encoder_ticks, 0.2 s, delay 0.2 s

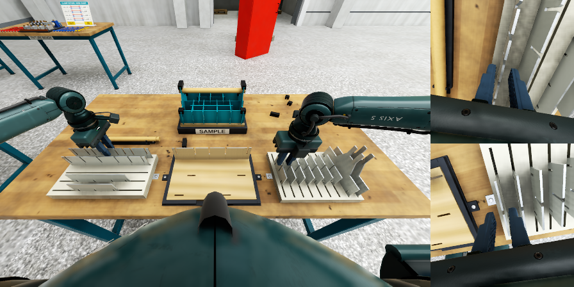R joints 102 56 -114 118 -91 74 -119, 397 -232 98, 0 0 -100, 0 -100 0, 20. L joints 71 67 -77 92 83 -85 -65, 462 398 80, 0 0 -100, -100 0 0, 20. Torso joints 441. Base. Head 0 48. Camera 108 0 507, 67 0 -74, 0 -100 0
3210,2681,747,3388,1017,2889,691,20,2856,2809,1167,3097,2990,1077,1307,20,441,0,0,2048,2047,2594

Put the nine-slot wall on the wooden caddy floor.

3210,2681,747,3388,1017,2889,691,20,2847,2808,1163,3099,2982,1089,1311,20,441,0,0,2048,2047,2594
